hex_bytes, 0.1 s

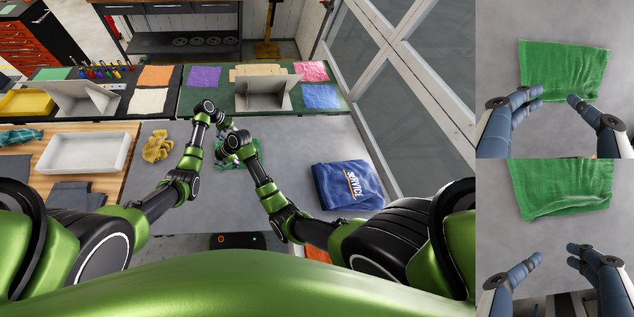R -48 762 363, 8 100 1, 100 -8 3, 36, tips 0 -27 145, 12 26 146, -12 26 147. L -52 762 537, 11 99 1, 99 -11 5, 36, tips 0 27 145, 12 -26 146, -12 -26 146. Base. Head 0 62. Camera 1739, 0 88 47, 100 0 0

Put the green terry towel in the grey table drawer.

7F880A7FD800800800B658008008008008008008008008007F880A7FC800800800B6780080080080080080080080080089289180D800800
